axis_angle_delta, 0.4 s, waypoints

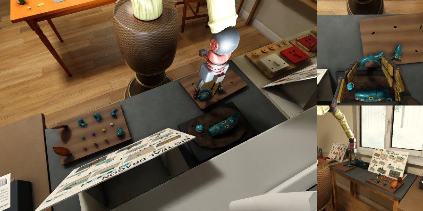R 563 -42 88, -1 1 -100, 14 99 1, 78. Camera 806 -441 694, -43 27 -86, 56 83 -2

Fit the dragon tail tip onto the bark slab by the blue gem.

position: 7.3 -9.1 0.2; rotation: -0.01 -0.03 1.00 25.9; gripper: 6.9
